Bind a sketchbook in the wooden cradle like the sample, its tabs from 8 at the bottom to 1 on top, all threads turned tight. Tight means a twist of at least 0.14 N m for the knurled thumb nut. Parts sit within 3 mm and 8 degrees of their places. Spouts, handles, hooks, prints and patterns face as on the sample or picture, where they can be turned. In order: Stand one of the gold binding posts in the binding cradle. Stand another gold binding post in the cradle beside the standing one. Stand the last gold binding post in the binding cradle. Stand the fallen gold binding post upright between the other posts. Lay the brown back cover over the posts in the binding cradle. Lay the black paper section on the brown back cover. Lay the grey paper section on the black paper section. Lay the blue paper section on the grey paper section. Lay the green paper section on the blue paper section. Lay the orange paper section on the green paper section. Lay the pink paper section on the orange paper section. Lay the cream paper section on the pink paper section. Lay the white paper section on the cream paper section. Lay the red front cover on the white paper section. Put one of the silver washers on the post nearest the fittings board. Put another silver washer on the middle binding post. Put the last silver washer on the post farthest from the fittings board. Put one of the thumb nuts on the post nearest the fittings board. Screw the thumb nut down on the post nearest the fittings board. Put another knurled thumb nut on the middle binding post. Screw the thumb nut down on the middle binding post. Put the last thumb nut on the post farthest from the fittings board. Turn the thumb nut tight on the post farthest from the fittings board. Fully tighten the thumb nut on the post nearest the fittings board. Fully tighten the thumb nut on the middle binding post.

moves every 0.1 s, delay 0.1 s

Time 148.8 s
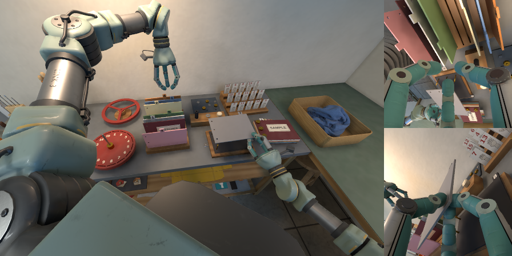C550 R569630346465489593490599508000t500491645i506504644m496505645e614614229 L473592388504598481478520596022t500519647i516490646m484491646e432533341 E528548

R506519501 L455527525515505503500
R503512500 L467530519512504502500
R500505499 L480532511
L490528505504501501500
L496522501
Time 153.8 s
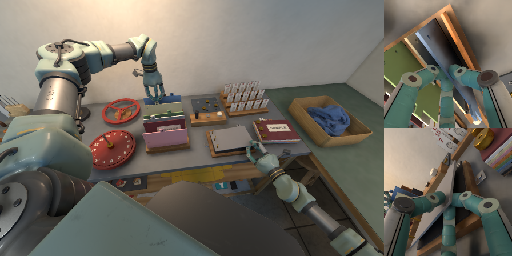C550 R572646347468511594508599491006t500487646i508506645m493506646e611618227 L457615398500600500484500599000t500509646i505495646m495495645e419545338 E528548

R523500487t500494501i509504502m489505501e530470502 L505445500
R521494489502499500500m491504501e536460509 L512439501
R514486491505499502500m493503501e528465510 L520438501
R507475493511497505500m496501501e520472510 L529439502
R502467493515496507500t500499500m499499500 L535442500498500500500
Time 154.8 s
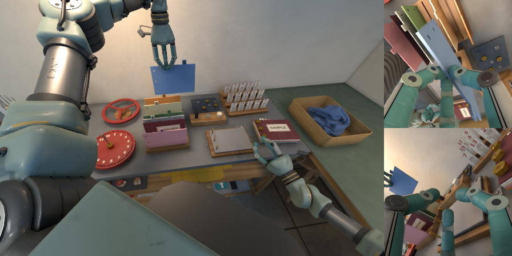C550 R575631340460484590496599516027t500478647i518510647m481511647e619608228 L479573393502599488481512597000t500509646i505495646m495495645e442522340 E528548

R472478492521494509500 L545490448478492496500
R472478492521495510500 L546494446477492496500
R472478492521495510500 L546498446477492496500
R472478492521495509500 L546504446477492496500
R473478493521495509500 L544510447477492496500
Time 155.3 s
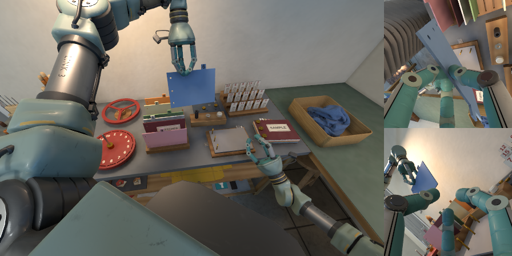C550 R564621337458452577481588544027t500478647i518510647m481511647e610616234 L498570371510590458472543586000t500509646i505495646m495495645e448525341 E528548

R473478494520495509500 L541514451478493497500
R473478495519495508500 L536514456481494497500
R476477499515496507500 L527511466486495497500
R480477503511497505500 L518507476490496498500
R485480506 L510503486
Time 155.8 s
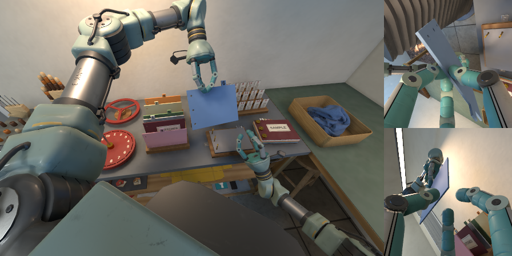C550 R553612335460429558468571563027t500478647i518510647m481511647e598621242 L514575352518575437467565568000t500509646i505495646m495495645e449536344 E528548

R491484506503499501500
hold
R499495501
L500499498
hold
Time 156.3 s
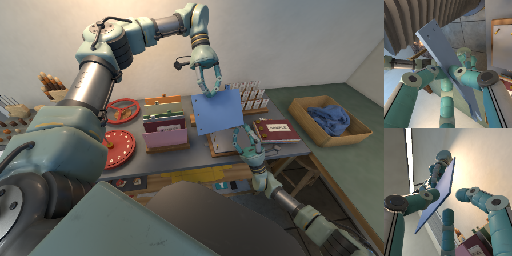C550 R550607337460427555466568566027t500478647i518510647m481511647e597621245 L516576350519573434466568565000t500509646i505495646m495495645e449537344 E528548

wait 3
L500499498
hold
hold
R496494502500500501500t500505500i496498500m505497500
R492490506500500502500
R490486509t500505500i496498500
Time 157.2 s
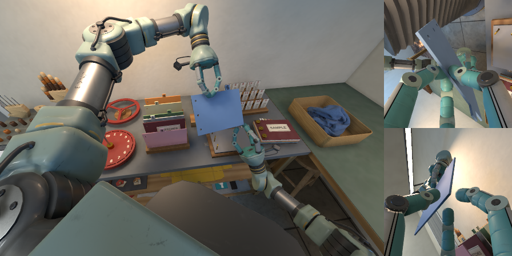C550 R549606338461427555466567565024t500480647i517510647m483510647e597621245 L516576350520573434466568565000t500509646i505495646m495495645e449537344 E528548

R491486509t500506500i495497500m505497500
R494489506t500505500m505497500
R497492503t500505500i495497500m505497500 L500499498
Rt500506500i495497500m505497500
Rt500504500i495497500m505497500
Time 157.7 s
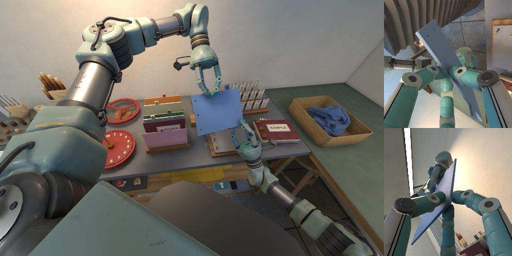C550 R546602341462426555465567565008t500488647i510506647m490506647e595620248 L516576350520573434466568565000t500509646i505495646m495495645e449537344 E528548

Rt500500499i499499499m505496499
Rt500503498i497498498m503497498
Rt500514492i485490490m515490489
Rt500525485i474484479m525484478
Rt500531479i468480470m532480469
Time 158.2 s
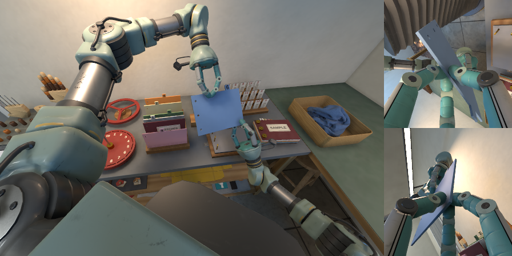C550 R546602341462426555465567565000t500491646i506505645m495505646e595620248 L516576350520573434466568565000t500509646i505495646m495495645e449537344 E528548

Ri470481471m530480470
R500499498i471480472m530480471 Lt500485492i483511487m517511488
R500500497i470481471 L500499497t500499500i499500500m501500500
R501501497t500528480 Lt500501500i501499500m499499500
R501501496 L499496500t500502500i502499500m498499500
R503503497499501500500 L497493504501501500500t500503499i503499499m497499499
R506505498496502499500m531480470 L492491509503501500500t500507499i508497500m493497500
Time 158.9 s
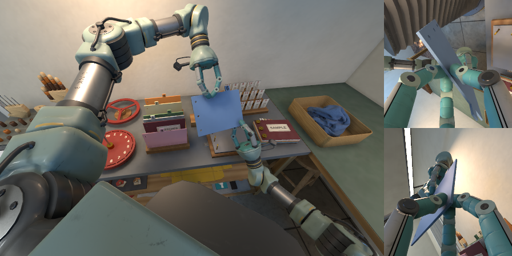C550 R546603341462426555465567565000t500491646i505505645m495505646e595620248 L516576350520573434466568565005t500512647i507493647m493493646e449536344 E528548

R511510499491502497500 L485494513506502501500t500508499i508497500m493497500
R516516501486503496500 L476500516510503501500t500506500m493498501
R521521502481504495500t500528481 L467509518515505502500t500502500i504499500
R524524503478505494500 L460518518519507503500
R525526503477506493500 L455523518522508504500
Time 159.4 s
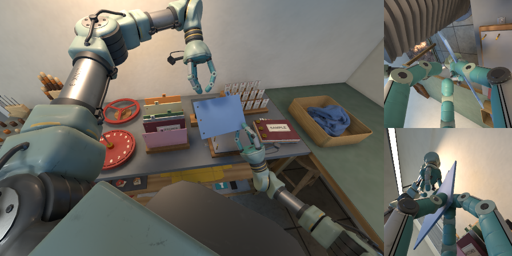C550 R552610342461439569471579554000t500492646i505505645m495505646e603618241 L507576357516581444468558575021t500520646i515491646m485491646e443533343 E528548

R525526503477505493500 L453526517523508504500
R525526504476505493500 L453526517523508504500
R525526505476505493500 L453527517523508504500
R525526505477506493500 L453527517523508504500
R525527504477506494500 L454527517523508504500
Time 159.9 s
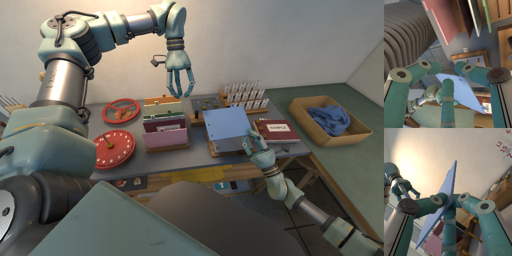C550 R562621344462467587482594528000t500492646i505505645m495506646e612614234 L489587366507595469475532591021t500519646i516491646m484491646e429533340 E528548

R522527503479505494500 L458528516521507503500e464509487
R517526502483503496500 L464531513517506503500
R511524501489502497500 L473532509513504502500
R506519501 L483534505508503501500
R503512500 L492529502
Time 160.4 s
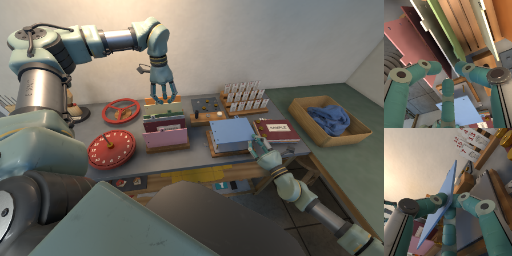C550 R571634347467495594491600502000t500492646i505505645m496506646e616612230 L472600373501600496484504599022t500519646i516491646m484491646e414538335 E528548

R501505499499500500500 L497522500502501500500
L500513499
hold
L500501498
hold
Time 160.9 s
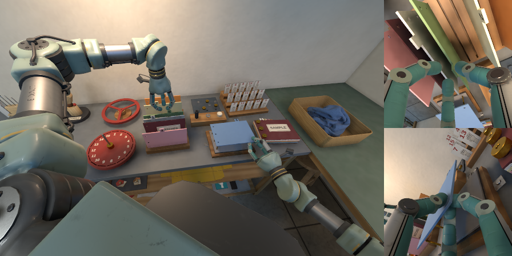C550 R571637347467498594492600499000t500492646i505505645m496506646e615612230 L470610374501600500485500599022t500519646i516491646m484491646e411543334 E528548

hold
R499500499501501499500 L500505498t500499499i498501499m502501499
R499501499502501499500 L500511498t500493497i491505496m509505496
R499503499502500499500 L500518497500499501500t500498500i497502499m503501499
R500504499 L501521498t500492497i490506495m510506495
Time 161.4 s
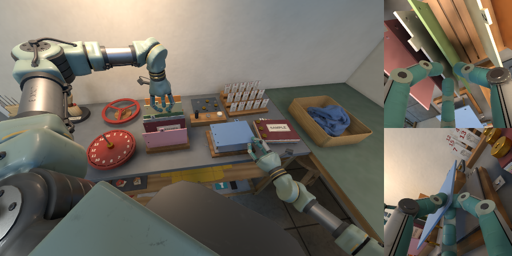C550 R571638347467497595493600500000t500492646i505505645m496506646e615613230 L469613374500600500485500599011t500515644i511493644m489494644e411544335 E528548

R500505499501500499500 L501521498t500502502i504498502m496498502
R500506499 L501518498t500498499i497502499m503502499
R500507499 L500513498t500505502i506497503m494497503
R500508498 L500509498t500502502i504498503m496498503
R500508498
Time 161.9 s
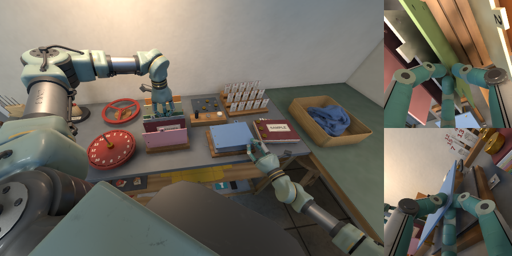C550 R571642347467497594494600501000t500492646i505505645m496506646e614614231 L469621374500600500484500599014t500516646i512493645m488493645e412548335 E528548

R500508499
R500505499 Li501499500m499499500
hold
hold
hold
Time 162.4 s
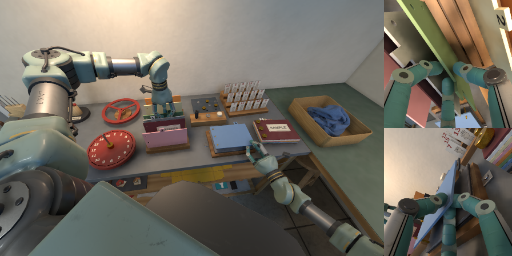C550 R571644347467497594494600501000t500492646i505505645m495506646e613614232 L469622374500600500484500599017t500517647i515492647m486492647e412548335 E528548

hold
hold
hold
hold
L501498499
